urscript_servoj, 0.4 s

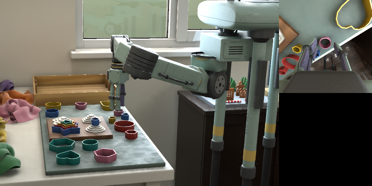R joints -34 107 77 128 -111 -89 -57, 524 -196 62, 0 0 -100, -62 -78 0, 52. Torso joints 618. Base. Camera 872 1527 547, -24 -94 -24, -97 24 2
servoj([-0.5997, 1.8658, 1.3432, 2.2401, -1.9420, -1.5613, -1.0023])
rq_move(144)
set_torso([0.618])
set_base([0.000, 0.000, 0.0000])

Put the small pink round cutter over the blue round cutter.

servoj([-0.5987, 1.8474, 1.3748, 2.2545, -1.9077, -1.5442, -1.0080])
